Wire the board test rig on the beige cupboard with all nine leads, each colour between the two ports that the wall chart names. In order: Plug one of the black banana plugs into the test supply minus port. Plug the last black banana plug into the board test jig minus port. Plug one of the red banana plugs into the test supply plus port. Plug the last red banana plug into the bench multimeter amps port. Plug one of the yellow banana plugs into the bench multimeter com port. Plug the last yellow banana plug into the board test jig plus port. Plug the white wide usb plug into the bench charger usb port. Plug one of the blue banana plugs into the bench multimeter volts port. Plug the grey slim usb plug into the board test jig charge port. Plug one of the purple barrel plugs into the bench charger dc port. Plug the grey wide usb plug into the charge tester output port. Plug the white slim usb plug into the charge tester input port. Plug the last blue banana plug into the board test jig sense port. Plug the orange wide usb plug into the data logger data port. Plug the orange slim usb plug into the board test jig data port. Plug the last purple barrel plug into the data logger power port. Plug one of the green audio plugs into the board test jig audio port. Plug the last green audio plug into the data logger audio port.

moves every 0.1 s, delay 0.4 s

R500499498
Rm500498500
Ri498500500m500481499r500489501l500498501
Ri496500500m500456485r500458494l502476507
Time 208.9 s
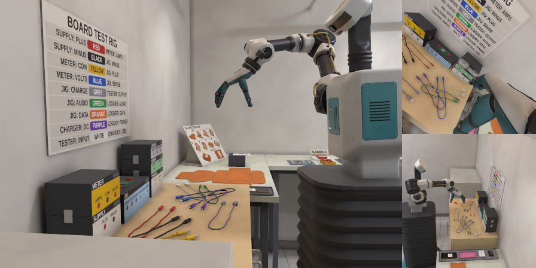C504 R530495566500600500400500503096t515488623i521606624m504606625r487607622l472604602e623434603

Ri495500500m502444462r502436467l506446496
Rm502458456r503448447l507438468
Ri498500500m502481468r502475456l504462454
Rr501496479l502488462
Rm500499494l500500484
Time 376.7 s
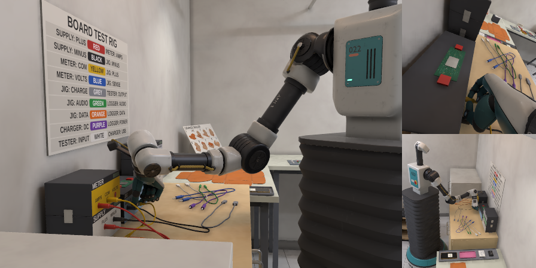C504 R452572497472596499532511594000t515537605i519556607m507545563r490543556l479542551e534531494

R495496501499500492500
R495497501500500497500
R496499500501500505500
R496501500502500512500
R496501500501500512500
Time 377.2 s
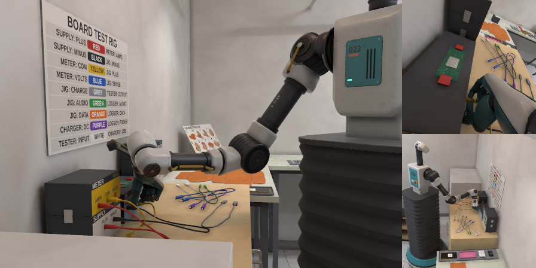C504 R452572497473596498532511594000t515537605i519556607m507545563r490543556l479542551e533531494

R496499500500500501500
R496497499499500491500
R496497499499500491500t507518488i504483489
R496498499500500499500
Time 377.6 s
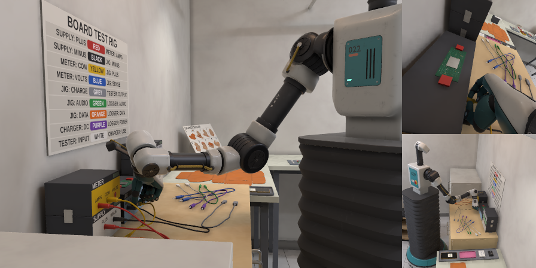C504 R451572497471596499532511594000t515537605i519555607m507545563r490543556l479542551e534531495

hold
R498498500
hold
hold
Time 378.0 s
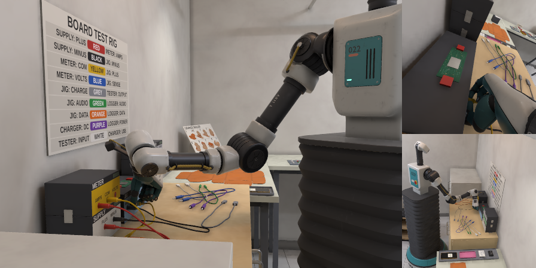C504 R451572497474597498532510594000t515537605i519555607m507545563r490543556l479542551e532530494

Rt504510495i502491495
Rt500499500i500499500
Rt500498500i500502500
Rt500496500i499504500
Rt500495501
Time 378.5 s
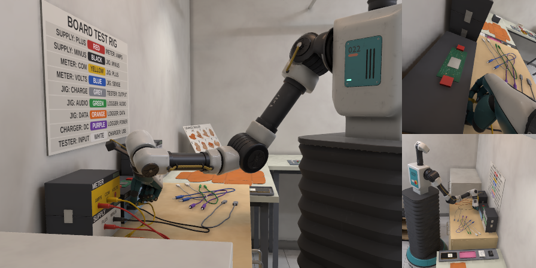C504 R451572497472596498532511594000t516537605i519555607m507545563r490543556l479542551e533531494

hold
Rt501496501i500501500
hold
Rt500496501
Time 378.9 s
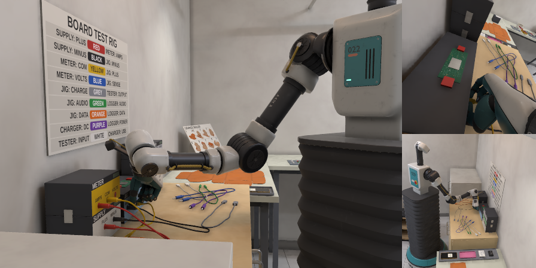C504 R450572497471596498532511594002t515535605i519558608m507545563r490543556l479542551e533531495

Rt500496501
R499499499
R497498501t500496501
R494496503
R492493504t500497501
R488490506t501498500
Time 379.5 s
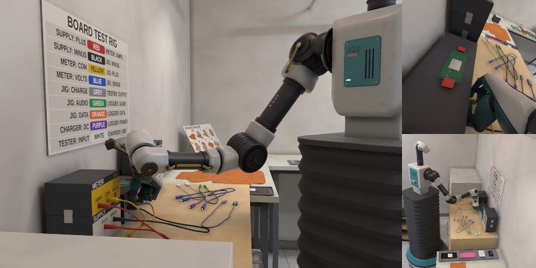C504 R450571498471596498532511594005t516532605i518560608m507545563r490543556l479542551e533530495

R485487508
R488489505501501502500t505499500
R496497496502500504500t507501501i500501499m499498511r500497510l500497508
R505505480504500505500t507501500i501497497
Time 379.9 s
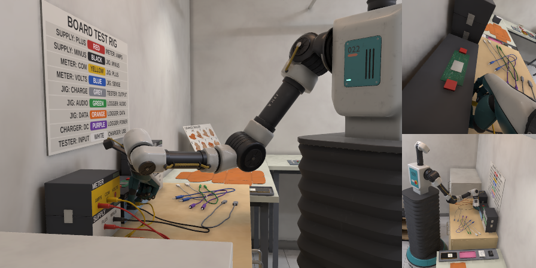C504 R448571498472596498531511594008t512530606i518560608m507545563r490543556l479542551e531530495

R513507461506500506500t507504499i502493496m500499506r500499505l500498505
R516504445507500506500t505506498i502491496m500500498r500501498l501501498
R517498434507498507500i502486494r500500497l501501497
R518492431506498506500t500506498i502475489m500500497r500500497
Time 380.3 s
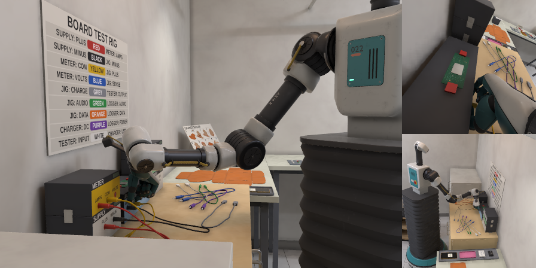C504 R448569499471596499532510594010t511529605i517563609m507544565r490542558l479541553e531529495

R521485435505498505500t501510496i504459481m500500497r500500497l500500498
R518480449503499504500t501509496i506449478m500500497l500500498
R521479462i506448475m500500497r500500497l500500498
R520480472500502501500t498487507i496482498m500501507r500500506l500499505
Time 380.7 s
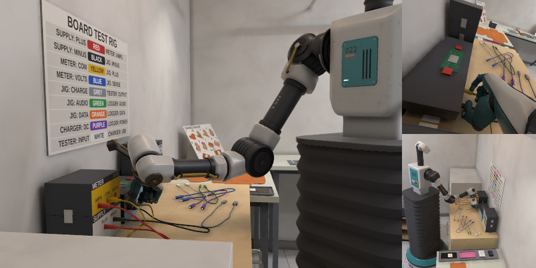C504 R452570488463593509531504595011t519537603i519583613m506543570r490541562l479540556e537533483

Rt499502505i498511501m500501507r500500506l500499505
R501498504t499493506i498509504m500501507r499500506l500499505
Rt500491500i502492494m500500502r499500501l500500501
Rt500494498i502487495m500500498r500500498l500501498
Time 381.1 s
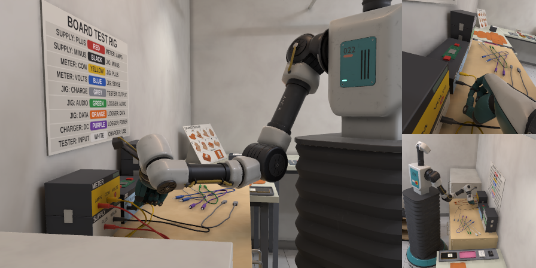C504 R458564470458590511527501596000t519543599i519555605m506543566r490540559l479540554e544534470

R501498499t500494500i500500501m500500501r500500501l500500501
Rt500499501i499505502
R503497497t500499502l500500501
R503497497l501500500
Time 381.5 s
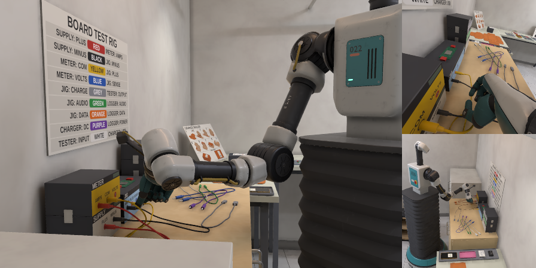C504 R460562468458590512528500596003t518536606i518562608m506544573r490540565l478539559e544534469

hold
hold
hold
B500499498
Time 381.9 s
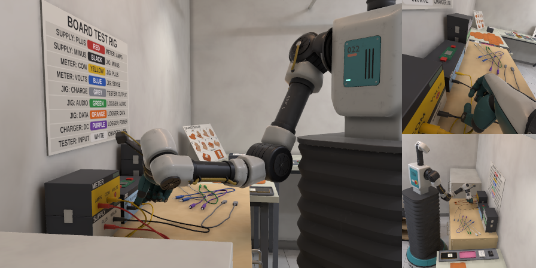C504 R460562468458590513529500596007t518531606i518562608m506544574r490540566l478539560e544534469

B497495489
B492489473
B486481455
B482476441
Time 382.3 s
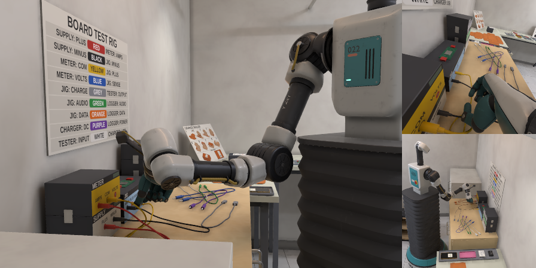C504 R460562468458590512529500596006t518532607i518562608m506544574r490540566l479539559e544534469

B479473435
B479473435
B482476442
B486481453
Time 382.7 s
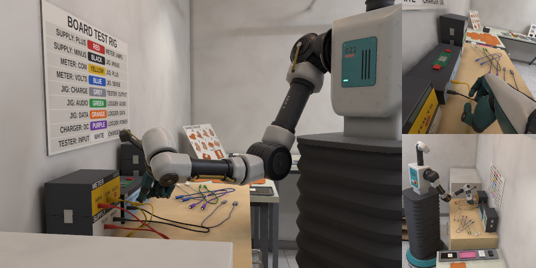C504 R461562482459590516535500593006t518532607i518562608m506544574r490540566l479539559e546534479

B491488471
B496494486
B498493484
B496485469
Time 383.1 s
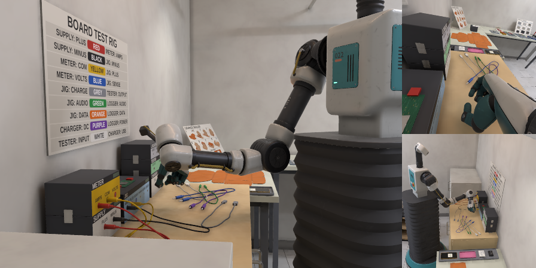C504 R470562524462590522552500586006t518532607i518562608m506544574r490540566l479539559e552534503

B492476452
B489469440
B488466435
B488468438
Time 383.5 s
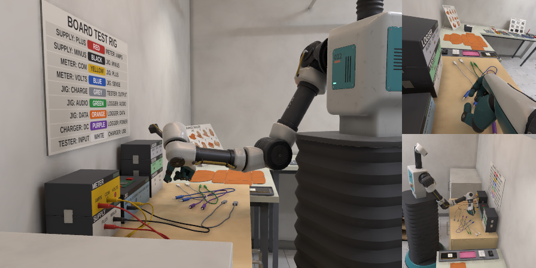C504 R475562536464590525557500582007t518532607i518562608m506544574r490540566l479539559e555534510

B490473447
B493481461
B497491481
hold
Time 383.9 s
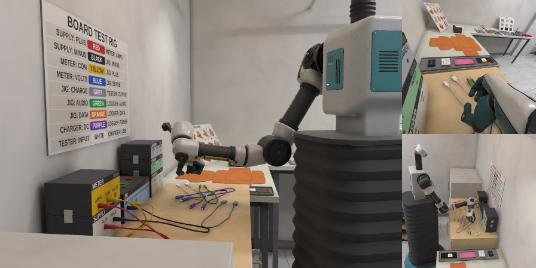C504 R486562570468590530570500572007t518532607i518562608m506544574r490540566l479539559e561534532

hold
hold
hold
hold
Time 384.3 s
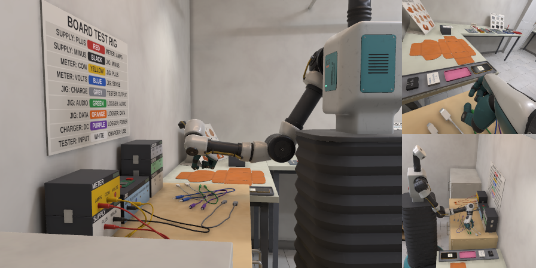C504 R498562593472590534577501563007t518532607i518562608m506544574r490540566l479539559e568534545

hold
hold
hold
hold
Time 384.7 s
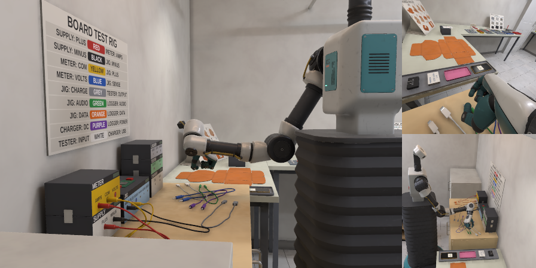C504 R497562591472590534577500563007t518532607i518562608m506544574r490540566l479539559e568534545

hold
hold
R494504502
R487511503
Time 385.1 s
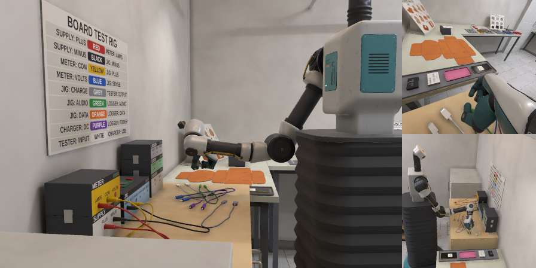C504 R498562592472590534577500563007t518532607i518562608m506544574r490540566l479539559e568534545

R481515504
R481516504
R484514504
R490511502
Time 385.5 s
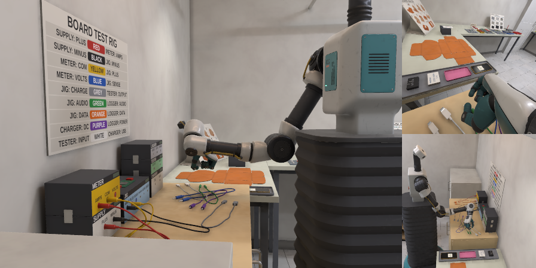C504 R497562592472590534577500563007t518532607i518562608m506544574r490540566l479539559e568533545

R496506500
hold
hold
hold
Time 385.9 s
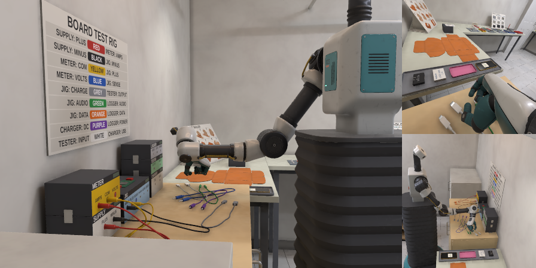C504 R490569594472590534577500563007t518532607i518562608m506544574r490540566l479539559e561529546

hold
hold
R501499501
R501499502
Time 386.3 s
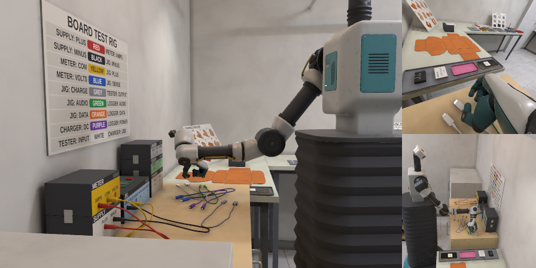C504 R489571594472590534577500563007t518532607i518562608m506544574r490540566l479539559e560528546

hold
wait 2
Rt499494501i499506500
hold
hold
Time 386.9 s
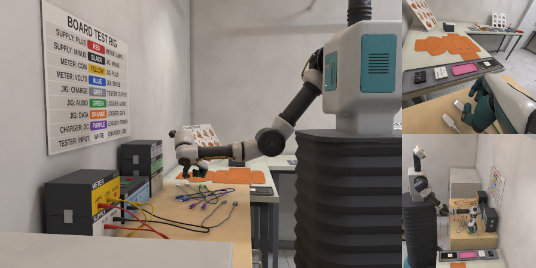C504 R489571595472590534577500564007t518532607i518562608m506544574r490540566l479539559e560528547

Rt500498499
R499500499
R493508498502503501500
R488516497503506502500
R490518497
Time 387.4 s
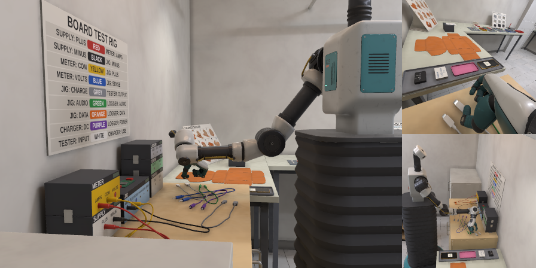C504 R489571595472590534577500563015t517526607i517568608m506544574r490540566l479539559e560528547

R495514499
R500507500500500501500
hold
hold
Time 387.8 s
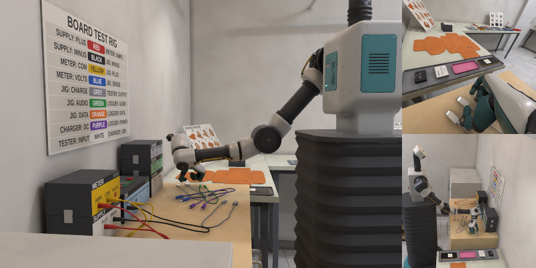C504 R486575595473589537580500560016t517526606i517568608m506544574r490540566l479539559e557526546

hold
Rt500501500i500499500
Rt501505500i501495500
hold
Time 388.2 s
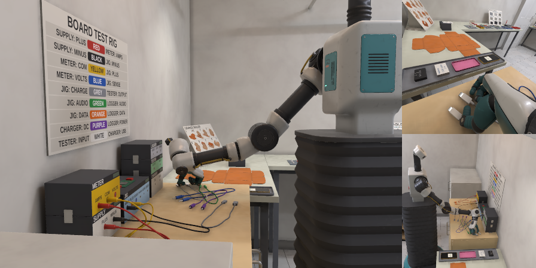C504 R485579595472588538581500559016t517526606i517568608m506544574r490540566l479539559e554524546

Rt500504500i500495500
Ri500495500
Rt500501500i501495500
Rt500502500i501495500
Rt500503500i501495500
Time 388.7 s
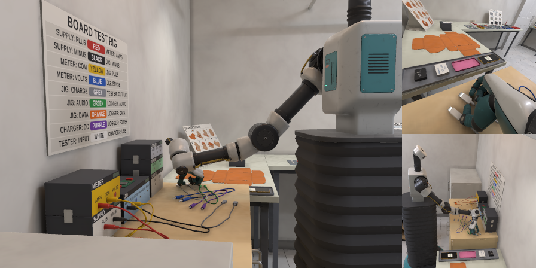C504 R485579595472588538581500559010t518529606i518565608m506544574r490540566l479539559e554524546

Rt500501500i500499500
Rt500503498i500496498m500500499r500500499l500500499
Rt501507496i501493495m500500497r500500497l500500497
Rt501509495i502491494
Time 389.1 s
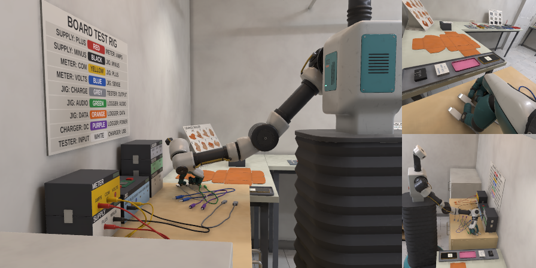C504 R485579595472588538581500559006t518531607i519559608m506544574r490540566l479539559e554524546

Rm500500497r500500497
Rt501510495i502489495m500500497r500500497l501501498
Rm500500497l501501498
Rm500500497r500500497l501501498
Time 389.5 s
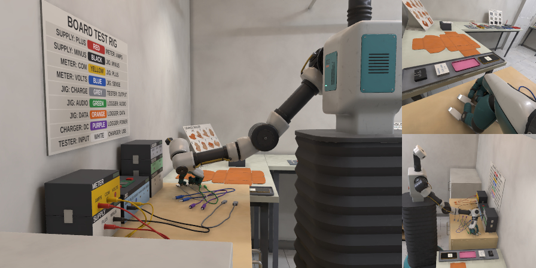C504 R485578595472588538581500559004t518532607i518559608m506544573r490540565l479539558e554524546

Rm500500497r500500497l500500498
hold
Rm500500497r500501497l500500498
hold
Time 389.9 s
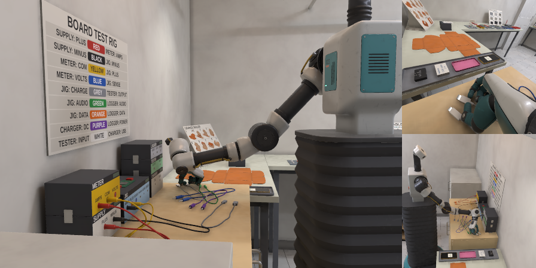C504 R485578595472588538581500559004t518532607i519559609m506544569r490540561l479540555e554524546

R502499500
R506499503500499500500m500501498r500501499l500501499
R511499506500498500500
R515499508501497500500
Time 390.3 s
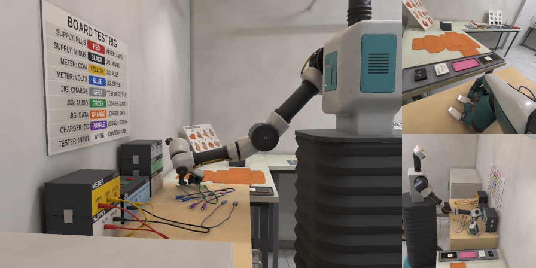C504 R485578595472588538581500559004t518532607i519559609m506544565r490540558l479540553e554524546

R514499508r499501499l500501499
R510499505
hold
hold
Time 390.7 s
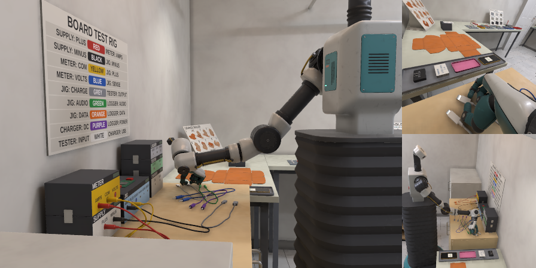C504 R487578596471588537580500561004t518532607i519559609m506545563r490541557l478541552e557526547

hold
hold
hold
hold
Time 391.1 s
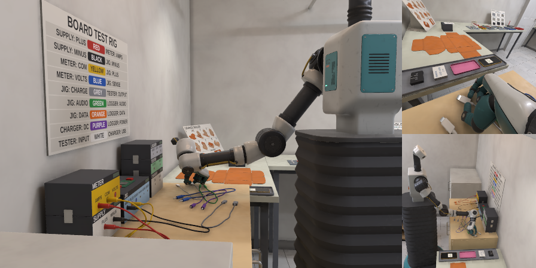C504 R490578598471588537579500562004t518532607i519559609m506545563r490542556l478542551e561529548

hold
hold
hold
hold
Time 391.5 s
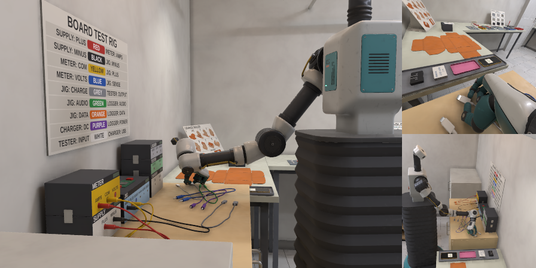C504 R490578598471588537579500562004t518532607i519559609m506545563r490542556l478542551e561529548

hold
Rt500507496i501492495r500501500
Rt500502499i500497499
Rt500499500i500501500r500499500
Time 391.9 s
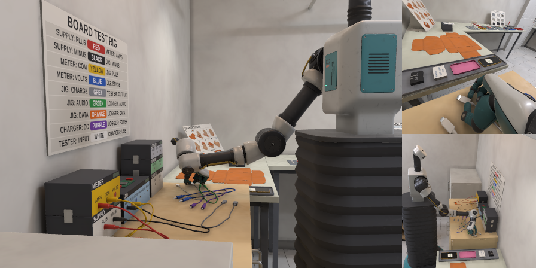C504 R490578598471588537579500562004t518532607i519559609m506545563r490542556l478542551e561529548

Rt500496501i500503500r500499500
Rt500494501i500506500
R500497500500499500500t499493500i499509499m500499505r500499504l500498504
Rt500497499m500498507l500499503
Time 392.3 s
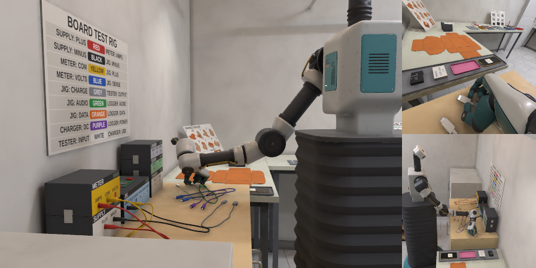C504 R490578598471588537579500562005t518532607i519559609m506545563r490543556l478542551e561529548

Ri499503499m500498508r500499507l501498506
R501499499t500501499m500500506
R501500499500501500500m500501504r500500504l500500503
R501502499500502500500r500500502l500500502
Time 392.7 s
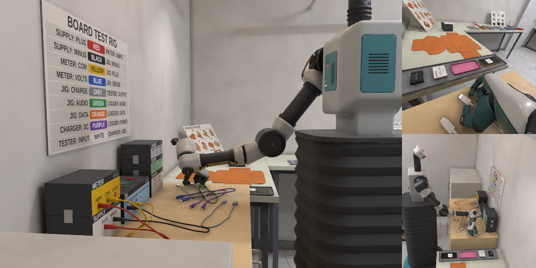C504 R490579598471588537578500562014t518526607i518566608m506544566r490541558l478541553e561529548

R500504499r500500502
R500506499m500500501r500500502
R501506499l501500502
hold
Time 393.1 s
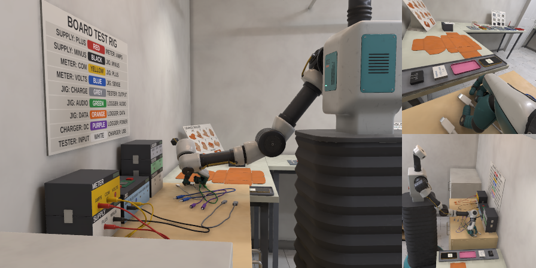C504 R490579598471588537579500562015t518526606i518567608m506543573r490540564l478540557e561529548

Rr500500502
hold
Rl500500501
Rt500505500i500495500r500500501
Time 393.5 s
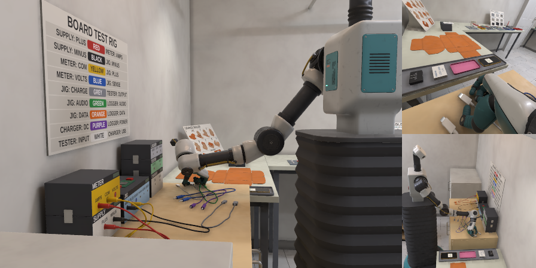C504 R489579598472588537579499561015t518526606i518567608m506544574r490540565l479539559e559528548

hold
Ri500495500
Rt500502500i501495500
Ri501495500
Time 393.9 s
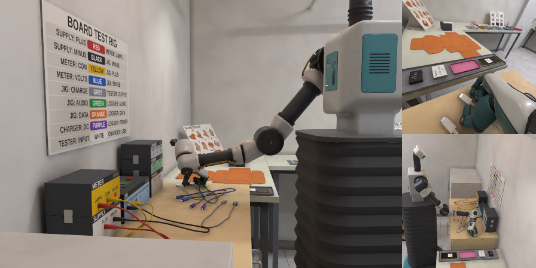C504 R489580598473589537579499561014t518526606i518567608m506544574r490540565l479539559e559527548

Rt500498500i501495500
Rt500501499i500498498m500500499l500500499
Rt501505497i501496496m500500497r500501498l500500498
Rt501509496i501494496r500500497l500500497
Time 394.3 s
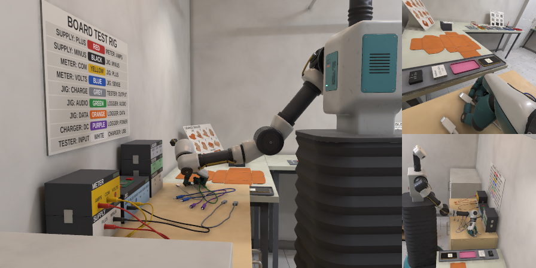C504 R489580598473589537579499561006t518531606i518561608m506544574r490540565l479539560e559527548

Rm500500497r500500497
R501505499t500508497i501491497m500500497r500500497l501501497
Rm500500497r500500497
Rm500500497l501501498
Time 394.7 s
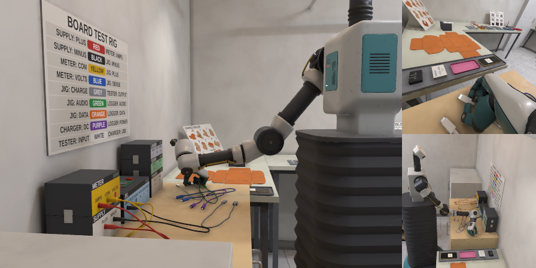C504 R490580598473589537579499561005t518532606i519559607m506544572r490541564l479539558e559527548

Rm500500497r500501497l500500498
hold
Rm500500497r500501497l500500498
hold
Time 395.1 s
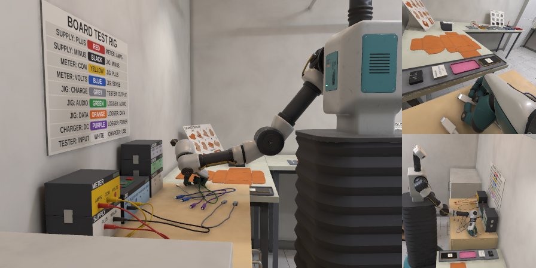C504 R489580598472588537579500561004t518532606i518559607m507544569r490541560l479540555e559528548

hold
Rm500501498r500501499l500501499
hold
hold
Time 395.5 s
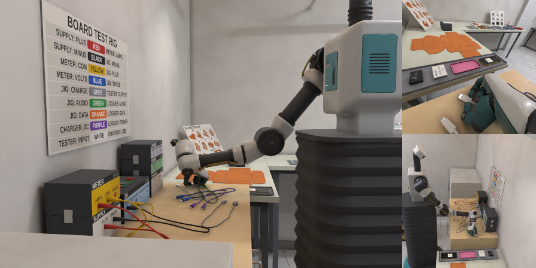C504 R489580598471588538579500561004t518533606i518559608m507544565r490541557l479540552e560528548

R501500499
R501496499
R501492499
R501488499
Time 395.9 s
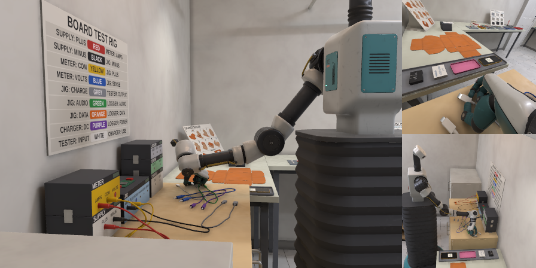C504 R489580598471588538579500561004t518533606i518559608m507545563r490542556l478541551e560528548

R501484499t500505497i501493496r499501499l500501500
R501480498500499500500t500502498i501496497
R498476495500495500500r500501500
R495473490500489500500
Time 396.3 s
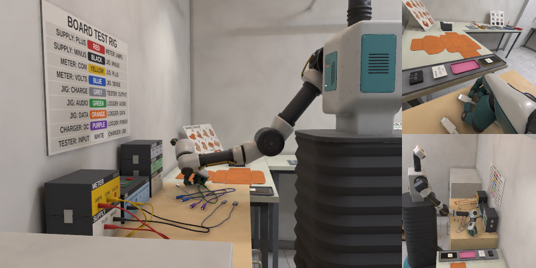C504 R489579598472588537579500561004t518533606i518559608m507545563r490542556l478541551e560528548

R492475482500481500500
R490480477499476499500
R490488474499473499500
R489494474500472499500i501495498
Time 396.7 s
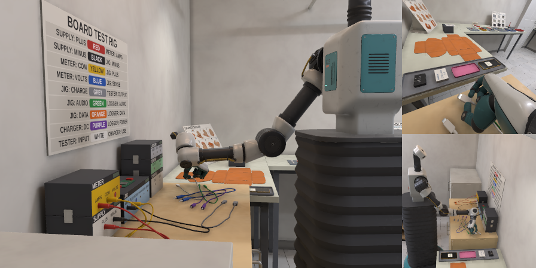C504 R489572597470588536577500564005t518533606i518560608m507545563r490543556l478542551e561529548

R488499474500472499500
R485502475500473499500
R479507480500477500500
R475512485500481500500
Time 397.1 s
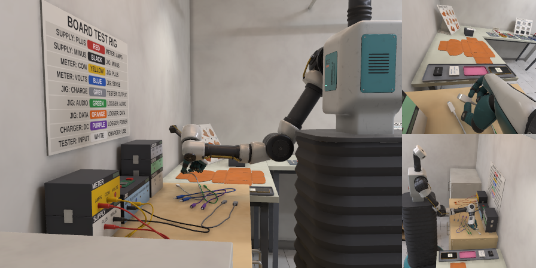C504 R485565589462589524554500584005t518533606i518560608m507545563r490543556l478542551e567533544

R477512491500487500500
R483509494500492500500t500503498i501494497
R490504497t500504497i501493496
Rt499502499i500495498
